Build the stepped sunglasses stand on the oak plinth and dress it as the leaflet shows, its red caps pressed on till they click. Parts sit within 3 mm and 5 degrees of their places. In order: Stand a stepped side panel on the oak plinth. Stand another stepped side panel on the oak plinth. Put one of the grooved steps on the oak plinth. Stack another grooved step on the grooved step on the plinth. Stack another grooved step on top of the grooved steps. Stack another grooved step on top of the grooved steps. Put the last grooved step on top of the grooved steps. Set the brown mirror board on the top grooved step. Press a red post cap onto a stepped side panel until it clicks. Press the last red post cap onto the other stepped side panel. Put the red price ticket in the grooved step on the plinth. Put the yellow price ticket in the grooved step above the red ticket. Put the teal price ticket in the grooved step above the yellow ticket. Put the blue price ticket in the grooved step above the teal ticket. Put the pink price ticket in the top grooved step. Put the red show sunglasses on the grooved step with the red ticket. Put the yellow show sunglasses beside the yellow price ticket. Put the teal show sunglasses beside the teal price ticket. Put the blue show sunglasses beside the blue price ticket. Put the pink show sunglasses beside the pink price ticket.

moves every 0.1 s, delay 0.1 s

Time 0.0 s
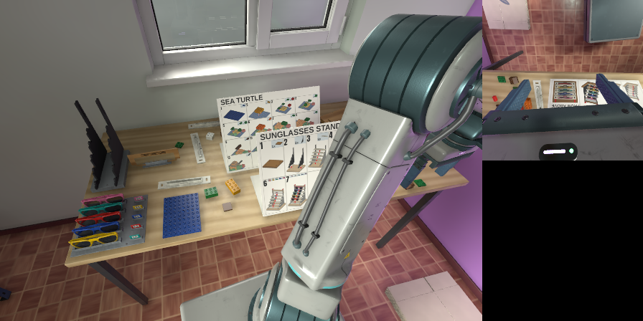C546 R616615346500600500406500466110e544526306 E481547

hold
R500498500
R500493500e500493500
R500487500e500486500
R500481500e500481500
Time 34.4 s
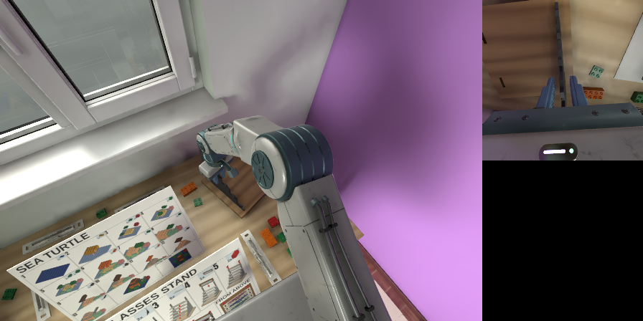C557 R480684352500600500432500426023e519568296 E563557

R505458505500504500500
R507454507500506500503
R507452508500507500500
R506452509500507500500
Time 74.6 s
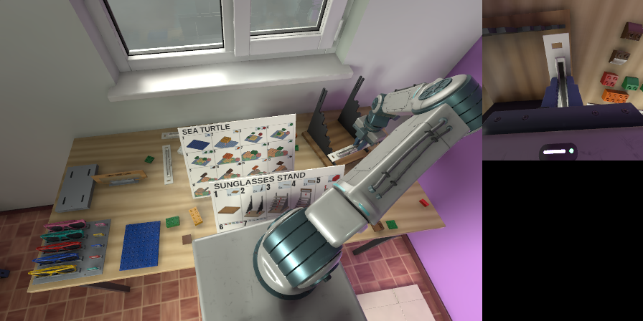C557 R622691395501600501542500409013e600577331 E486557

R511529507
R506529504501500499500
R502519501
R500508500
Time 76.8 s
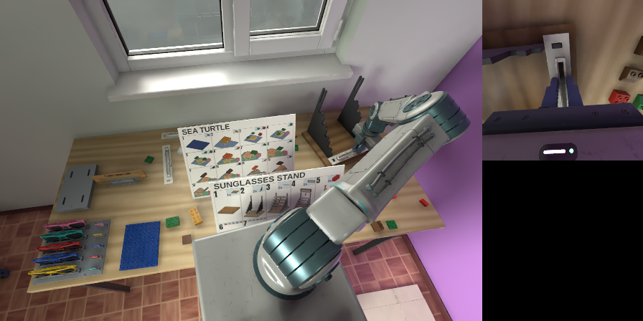C557 R625707398501600500541500409013e601591336 E486557

R500503500
hold
hold
R500502500500501499519
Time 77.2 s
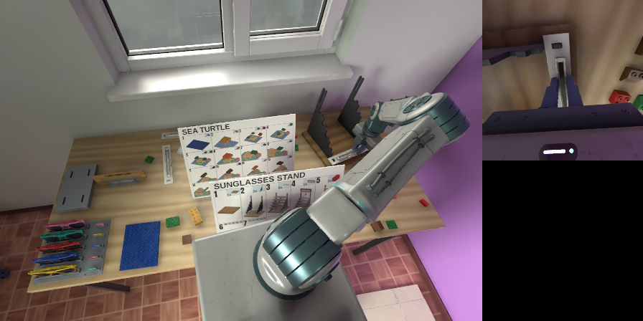C557 R626707398500600500541500409013e601591335 E486557

hold
R500502500
hold
hold
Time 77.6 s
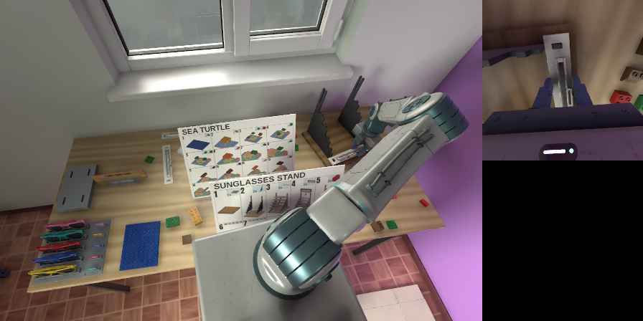C557 R626707398501600500541500409032e601591336 E486557

hold
R499484500
R497466501
R489453503
R479452505
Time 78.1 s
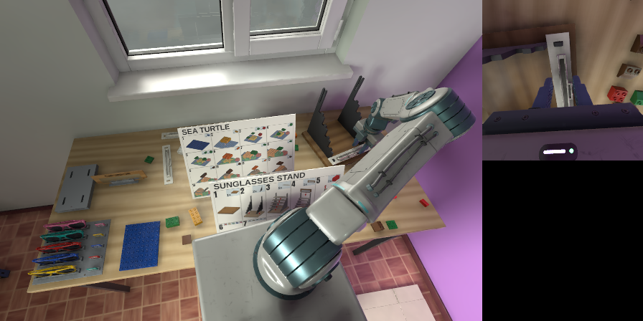C557 R624698399501600500540500409032e599581334 E486557

R470454508
R463459510500501500500
R458464511500506500500
R455468511500512500500
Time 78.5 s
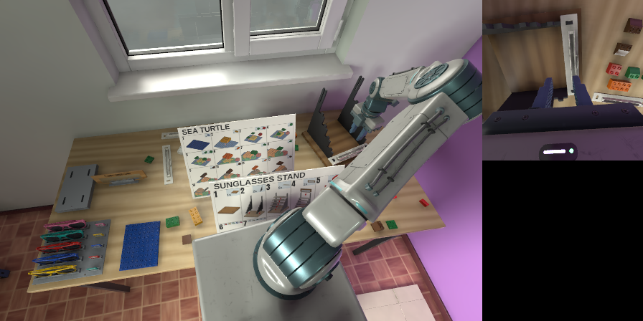C557 R608677403501600501537500407032e590566334 E486557

R453471511499515500500
R451473511499517501500
R449476511500517501500
R449479511500517500500
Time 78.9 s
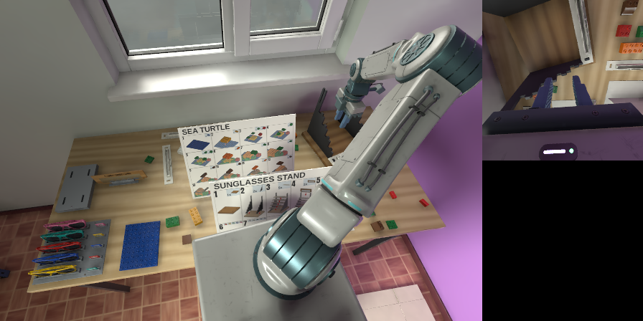C557 R590667407501600500517500401032e577555336 E486557

R448481510500517500500
R447483510500517501500
R447484510500517501500
R447487509500517500500
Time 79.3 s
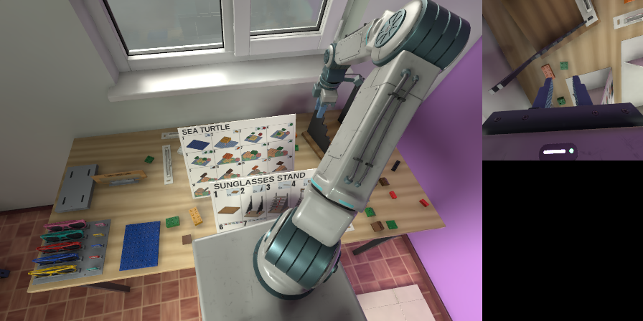C557 R567659411501600500491500400032e563548339 E486557

R445489509500517500500
R444490509500517500500
R445492507500517500500
R445494507500517500500
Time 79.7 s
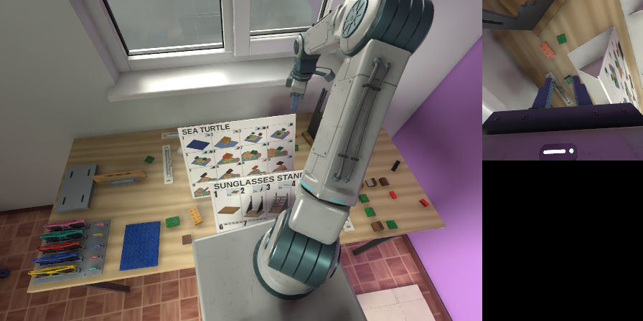C557 R540654415501600500463500407032e549545342 E486557

R444496506500517500500
R443498505500517501500
R444499504500517501500
R444501503500518500500
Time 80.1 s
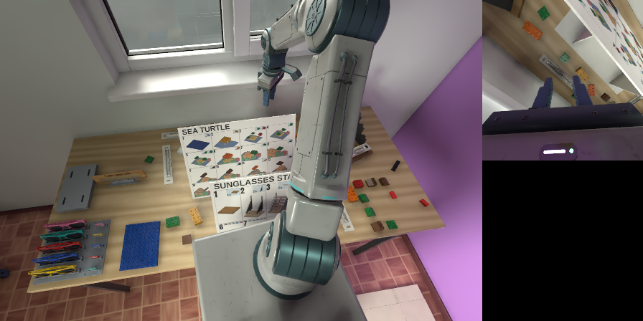C557 R519652416500600499443500418032e535545345 E486557

R444503501500517500500
R443504500501517500500
R444506498501517500500e470508505
R445509497500517500500e470510505
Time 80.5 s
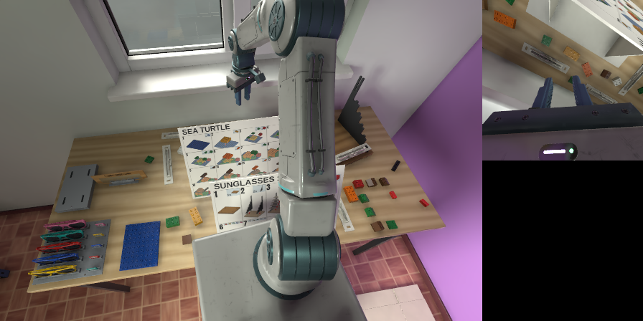C557 R495654417500600500424500435032e520548348 E486557

R445511495500517501500
R445512493500517500500
R447514490500517500500
R448517487501517500500
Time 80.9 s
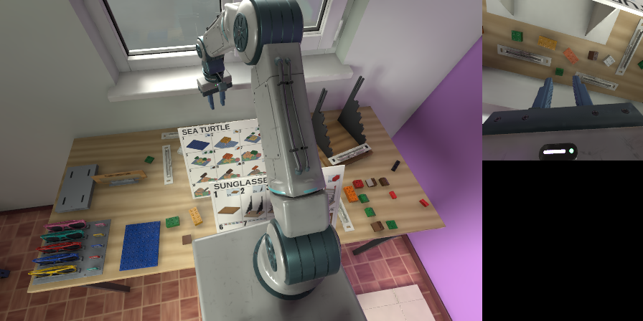C557 R468660413500600499408500460032e506554349 E486557

R450520485501515500500
R451522482500511501500
R454524480500506501500
R456526478
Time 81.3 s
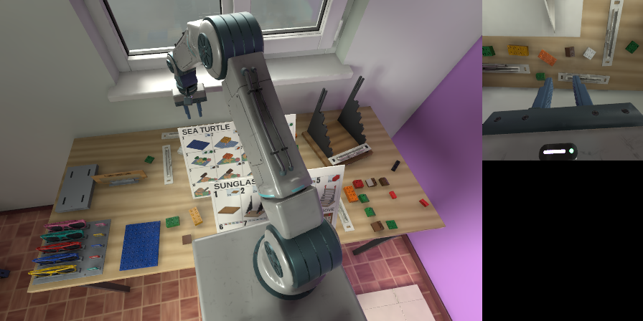C557 R450668407500600500403500475032e491560348 E486557

R458528476
R460531474
R464534474
R467537474
